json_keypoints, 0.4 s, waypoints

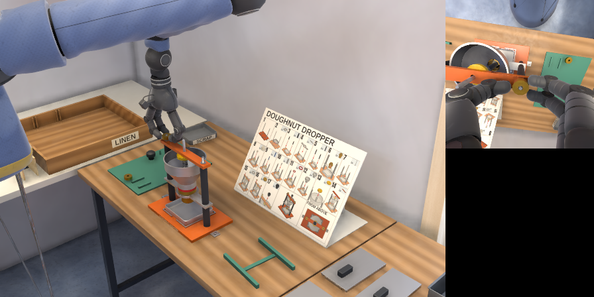R 613 -96 243, 0 -2 -100, -1 100 -2, 28, tips 0 -27 158, 15 23 160, -15 24 160. Base. Camera -269 -1366 1036, 58 66 -48, 74 -67 -3
{"arm": {"points": [612.4, -93.7, 362.6, 613.1, -120.0, 243.1, 612.8, -71.7, 242.2], "thumb": [0.0, -27.1, 158.3], "index": [15.2, 23.3, 159.7], "middle": [-15.2, 24.0, 160.1]}, "base": [0.0, 0.0, 0.000]}

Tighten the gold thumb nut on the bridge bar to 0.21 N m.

{"arm": {"points": [613.1, -92.0, 362.6, 630.5, -111.7, 243.0, 596.2, -77.9, 242.2], "thumb": [0.0, -26.7, 158.2], "index": [15.2, 24.2, 159.7], "middle": [-15.2, 23.7, 160.0]}}
